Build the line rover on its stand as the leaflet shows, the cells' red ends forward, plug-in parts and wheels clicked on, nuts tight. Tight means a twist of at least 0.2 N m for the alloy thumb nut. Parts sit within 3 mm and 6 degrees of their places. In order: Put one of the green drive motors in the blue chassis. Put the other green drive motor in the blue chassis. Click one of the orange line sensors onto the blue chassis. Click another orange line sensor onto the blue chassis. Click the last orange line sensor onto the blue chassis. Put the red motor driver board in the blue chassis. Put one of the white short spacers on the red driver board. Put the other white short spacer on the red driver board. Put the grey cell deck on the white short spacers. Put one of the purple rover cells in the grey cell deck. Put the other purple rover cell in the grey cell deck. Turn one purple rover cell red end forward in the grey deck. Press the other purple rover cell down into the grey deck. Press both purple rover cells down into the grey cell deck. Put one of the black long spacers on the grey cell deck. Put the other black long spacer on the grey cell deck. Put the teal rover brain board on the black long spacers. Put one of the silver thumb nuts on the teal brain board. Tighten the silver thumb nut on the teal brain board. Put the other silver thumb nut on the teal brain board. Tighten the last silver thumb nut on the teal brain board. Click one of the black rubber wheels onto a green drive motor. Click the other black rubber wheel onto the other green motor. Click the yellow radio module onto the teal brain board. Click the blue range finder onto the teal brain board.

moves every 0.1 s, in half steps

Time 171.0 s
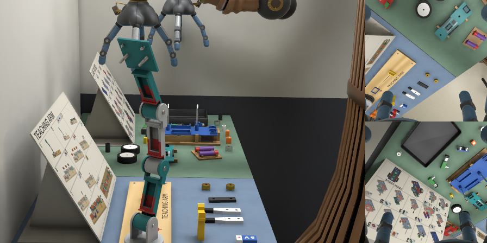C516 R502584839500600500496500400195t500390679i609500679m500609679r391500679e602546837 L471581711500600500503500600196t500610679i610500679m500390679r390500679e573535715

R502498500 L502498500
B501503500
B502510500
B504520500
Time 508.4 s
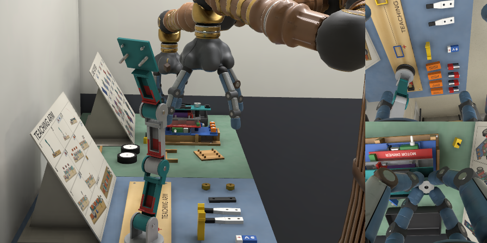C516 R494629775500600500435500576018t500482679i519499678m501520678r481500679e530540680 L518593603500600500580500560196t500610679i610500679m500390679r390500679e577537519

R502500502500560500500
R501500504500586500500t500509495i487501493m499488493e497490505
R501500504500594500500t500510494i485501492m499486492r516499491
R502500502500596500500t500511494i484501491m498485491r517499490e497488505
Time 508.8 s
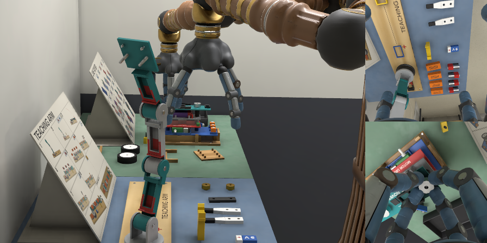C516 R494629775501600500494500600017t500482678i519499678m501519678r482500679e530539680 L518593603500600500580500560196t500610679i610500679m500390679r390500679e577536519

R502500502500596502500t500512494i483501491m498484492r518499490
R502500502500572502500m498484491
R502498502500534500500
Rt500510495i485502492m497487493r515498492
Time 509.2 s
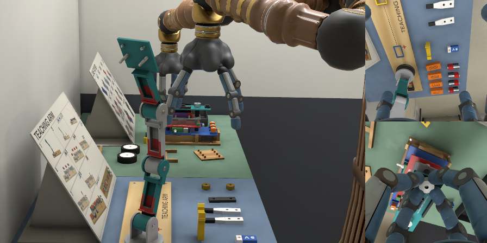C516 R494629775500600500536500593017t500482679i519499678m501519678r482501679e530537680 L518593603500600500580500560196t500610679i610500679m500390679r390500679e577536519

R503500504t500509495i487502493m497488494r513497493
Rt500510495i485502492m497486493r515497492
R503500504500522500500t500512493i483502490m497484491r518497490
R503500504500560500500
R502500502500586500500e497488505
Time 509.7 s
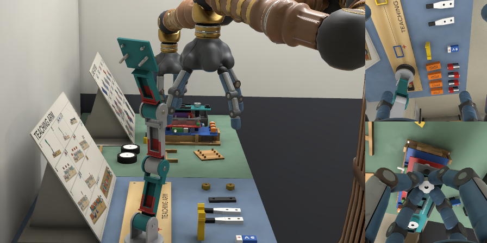C516 R494629775500600500555500584017t500482678i519499678m501519678r482500679e530537680 L518593603500600500580500560196t500610679i610500679m500390679r390500679e577536519

R502500502500596500500
R503500504500596502500
R503500504500594502500t500510495i486503492m496487493r515496492e497490505
R502500502500574500500t500511494i484504491m495485492r517496491
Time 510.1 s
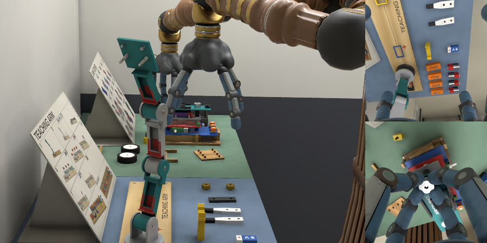C516 R494629775500600500596500526017t500482679i519498678m502519678r482501679e529534681 L518593603500600500580500560196t500610679i610500679m500390679r390500679e577536519

R502500502500536500500t500512493i483504490m495484491
R503500504t500511494i484505491m494486492r515495492
Rt500512493i483505490m493484491r517494490
Rm495484491
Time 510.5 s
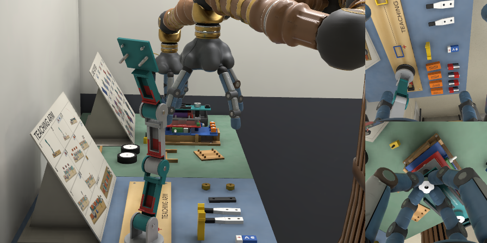C516 R494629775500600500599500511017t500482678i519499678m501519678r482501679e529533681 L518593603500600500580500560196t500610679i610500679m500390679r390500679e577536519

R502500502500514500500t500517490i476504485m496477486r525496485
R502500502500538500500t500519489i473504483m496474484r528496483
R503500504500554500500t500519488m495474483r528495482e498494502
R503500504500560500500i472505482
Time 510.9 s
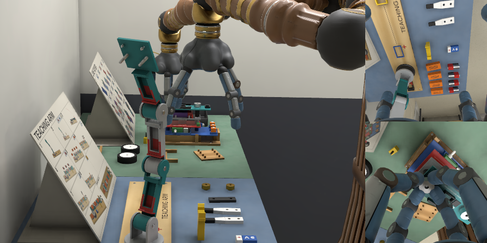C516 R494629775500600500599500487017t500482678i519498678m502519678r482501678e529533681 L518593603500600500580500560196t500610679i610500679m500390679r390500679e577536519

R503500504500546500500
R503500504500522500500m493474483
hold
hold
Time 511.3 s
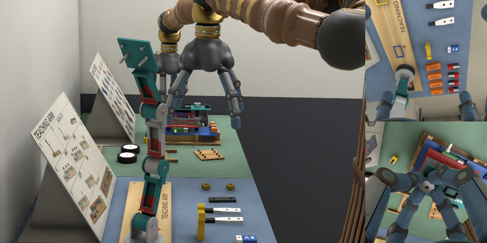C516 R494629775500600500594500467017t500482678i519498678m502519678r482502678e529532681 L518593603500600500580500560196t500610679i610500679m500390679r390500679e577536519

R504500501500524500500i472506482r527493482
R504500501500544500500
R503500504500532500500
R502500502500512500500e498494502
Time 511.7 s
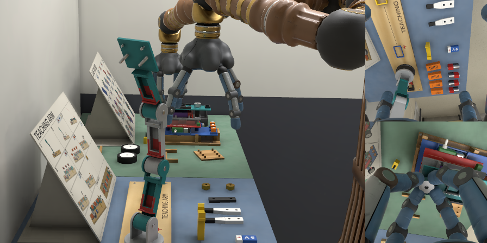C516 R494629775500600500586500449017t500482678i519498678m502519678r482501678e529532681 L518593603500600500580500560196t500610679i610500679m500390679r390500679e577536519

Ri472507482m492474483r527492482
hold
hold
hold
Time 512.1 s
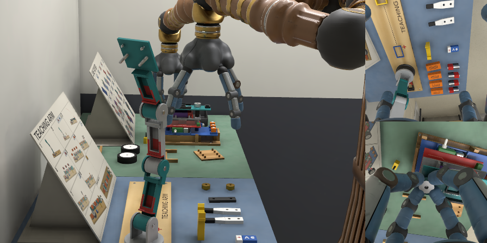C516 R494629775500600500586500448017t500482678i519499678m501519678r482500678e529531681 L518593603500600500580500560196t500610679i610500679m500390679r390500679e577536519

R502500502500524500500
R502502502500544500500
R502502502500532500500
Rt501519488i472508482m491474483r527491482
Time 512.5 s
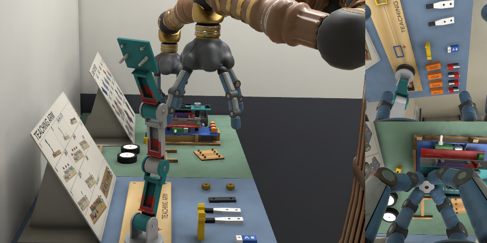C516 R494629775500600500574501432017t500482678i519498678m503519678r482501678e529531681 L518593603500600500580500560196t500610679i610500679m500390679r390500679e577536519

hold
hold
Rt500510494i485504492m496486492r514496492
Rt500500501i499500500m500499500r501500500
Rt500499500i501500500m500501500r499500500
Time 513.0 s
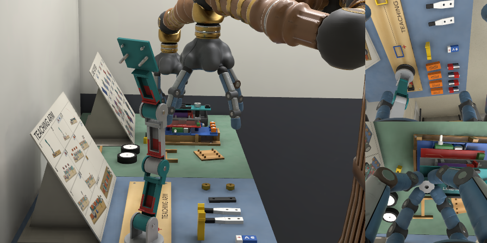C516 R494629775500600500574501432019t500481679i520497679m504520678r481502679e529531681 L518593603500600500580500560196t500610679i610500679m500390679r390500679e577536519

Rt500499500i501500500m499501500r498500500
Rt500498499i502501499m499502499r498499499
Rt500498499i503501500m499502500r497499500
Rt500494499i506502500m498506500r492498500
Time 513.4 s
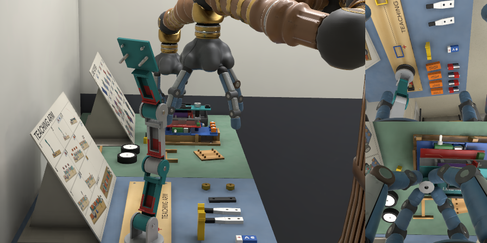C516 R494629775500600500573500432024t500478678i522497678m503522678r480502678e529531681 L518593603500600500580500560196t500610679i610500679m500390679r390500679e577536519

R502500502t500495500i507503501m497507501r491498501
Ri508503501m497508501r491498501
Rt500499501m497508502r494498501
R504500501t500497501i508502502m497510503r497499501
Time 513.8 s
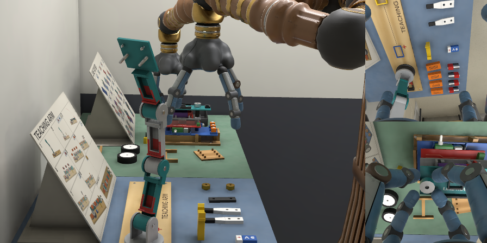C516 R494629775500600500573500432032t500473679i527500677m500525677r470499679e529531681 L518593603500600500580500560196t500610679i610500679m500390679r390500679e577536519

R504498501i508502502m498511503r500500501
R504496501t500495500i511502502m498514503r498501500
R505494503i511502502m500514503
R507494503m500514503
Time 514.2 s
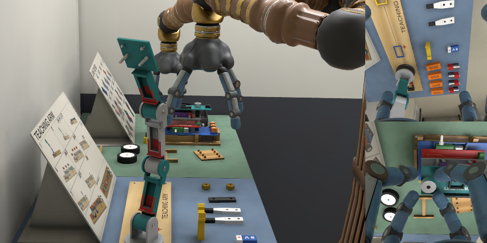C516 R493628775500600500573501432042t500468679i530502677m499531677r469500679e529531681 L518593603500600500580500560196t500610679i610500679m500390679r390500679e577536519

Ri510500503
Ri510499503
Ri510498504m499513504
Ri511498504
R506490501i511497504m500514505 L501500514500504500500t500494500i494500500m500506500r506500500
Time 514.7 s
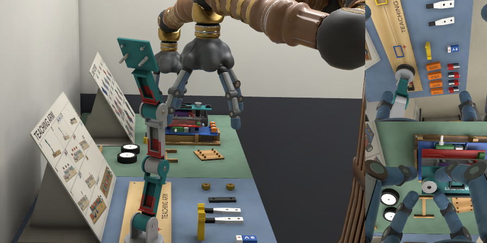C516 R494628775499600501573501432043t500468679i531502677m500531677r468500679e529531681 L518593604500600500580500560196t500610679i610500679m500390679r390500679e577536519

R507474503 L497502533500510500500t500489500i489500500m500511500r511500500
R505464503496500499500i511496504m499514505 L492504553500518500500t500489500i488500500m500512500r512500500
R499464504490500500500i500499501m499502501e488464521 L489506567500524500500t500491500i489500500m500511500r511500500
R496462509480502500500i493500498m500491498 L486510574500526500500t500494500i489500500m500511500r511500500
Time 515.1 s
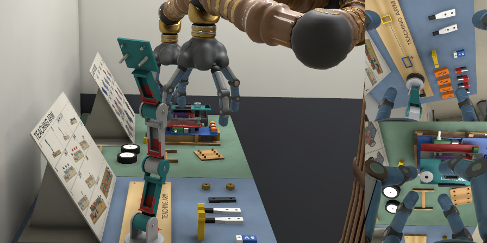C516 R494621775499600495573497432055t500468679i540499681m499543682r468500679e528526683 L516595616500600500588500547171t500596679i595500679m500405679r405500679e566537524

R491448514465502499500i491501498m500488497 L485510577500524500500t500495500i489500500m500511500r511500500
R487434517453502499500i494501498 L485508577500524502500t500495500i489500500m500511500r511500500e429500545
R486424519443504499500 L488508574500526502500t500493500i489500500m500511500r511500500e434498546
R486418519436504499500 L490508571500526500500t500492500i489500500m500511500r511500500
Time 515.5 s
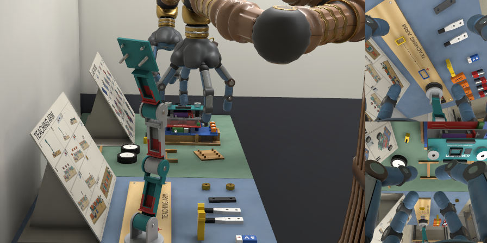C516 R490606777499592460571473435045t500468679i532500679m500533679r468500679e519510706 L512597632500600500596500529150t500588679i581500679m500419679r419500679e550537534

R486416519434504499500e467454662 L488508572500524500500t500491500i489500500m500512500r512500500
R483418518436504499500e481452659 L486506574500524502500t500491500i488500500m500512500r512500500
R485430515442504497500e494456650 L488510574500526502500t500491500i488500500m500512500r512500500
R489444515453502499500e497478619 L488510574502526500500t500491500i488500500m500512500r512500500
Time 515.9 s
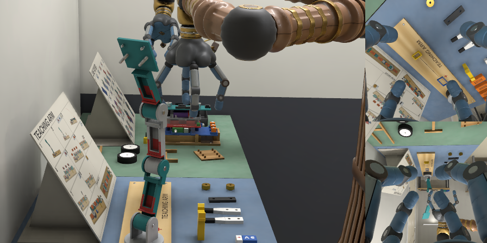C516 R486589779498566425569447451044t500468679i532500679m500532679r468500679e516499738 L509600648500600499600500510124t500577679i567500679m500433679r433500679e536538546

R494464509467502500500e500492582 L488508574502526500500t500491500i488500500m500512500r512500500
R496482503480502500500e502496551 L484510573500526502500t500490500i488500500m500512500r512500500
R500490500 L481514569500526502500t500488500i488500500m500512500r512500500
L479516568502526500500t500488500i489500500m500506500r506500500
